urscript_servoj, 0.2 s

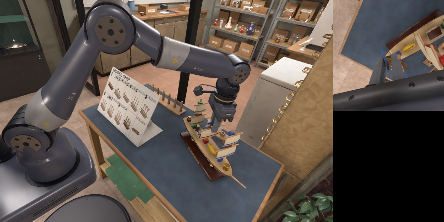R joints 32 46 57 0 78 5, 536 -294 1079, -1 1 -100, 60 80 0, 15. Torso joints 576. Base. Camera 72 -498 1506, 57 55 -62, 73 -67 8
servoj([0.5546, 0.7977, 0.9971, 0.0009, 1.3565, 0.0908])
rq_move(221)
set_torso([0.576])
set_base([0.000, 0.000, 0.0000])

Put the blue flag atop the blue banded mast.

servoj([0.5546, 0.7967, 0.9982, 0.0009, 1.3555, 0.0909])
rq_move(255)
set_base([0.009, -0.018, 0.0254])
